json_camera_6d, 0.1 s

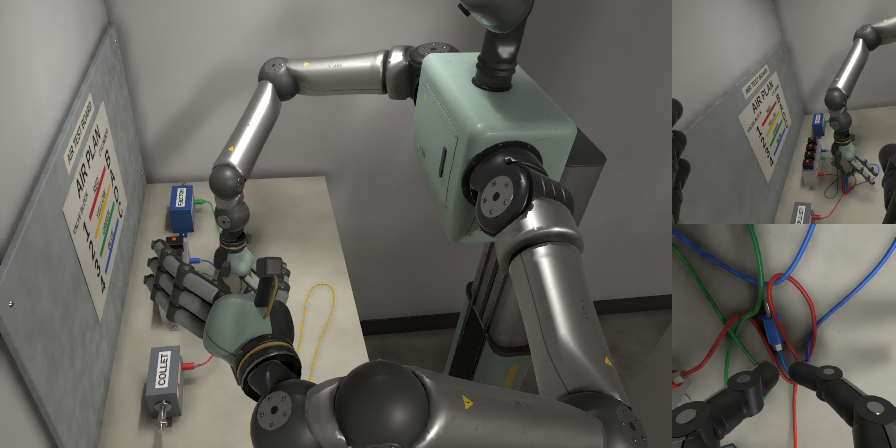R -245 173 1342, -8 83 55, 98 16 -11, 6, tips 0 -13 145, 23 102 129, 0 11 146, -23 103 129. L -133 53 647, -42 -51 75, 85 7 53, 126, tips 0 76 145, 23 -74 147, 0 -74 147, -23 -74 147. Base. Camera 1939, 5 -78 -63
{"right": {"position": [-0.245, 0.173, 1.342], "rotation": [0.186, -0.529, 0.828, 0.980, 0.164, -0.115], "gripper": 0.006, "thumb": [0.000, -0.013, 0.145], "index": [0.023, 0.102, 0.129], "middle": [0.000, 0.011, 0.146], "ring": [-0.023, 0.103, 0.129]}, "left": {"position": [-0.133, 0.053, 0.647], "rotation": [0.319, -0.858, -0.403, 0.848, 0.068, 0.525], "gripper": 0.126, "thumb": [0.000, 0.076, 0.145], "index": [0.023, -0.074, 0.147], "middle": [0.000, -0.074, 0.147], "ring": [-0.023, -0.074, 0.147]}, "base": [0.000, 0.000, 0.000]}

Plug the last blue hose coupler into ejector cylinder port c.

{"right": {"position": [-0.248, 0.177, 1.339], "rotation": [0.052, -0.546, 0.836, 0.997, 0.079, -0.011], "gripper": 0.006, "thumb": [0.000, -0.012, 0.145], "index": [0.023, 0.103, 0.128], "middle": [0.000, 0.010, 0.146], "ring": [-0.023, 0.102, 0.129]}, "left": {"position": [-0.133, 0.053, 0.647], "rotation": [0.320, -0.858, -0.402, 0.848, 0.070, 0.526], "gripper": 0.126, "thumb": [0.000, 0.076, 0.145], "index": [0.023, -0.074, 0.147], "middle": [0.000, -0.074, 0.147], "ring": [-0.023, -0.074, 0.147]}, "base": [0.000, 0.000, 0.000]}
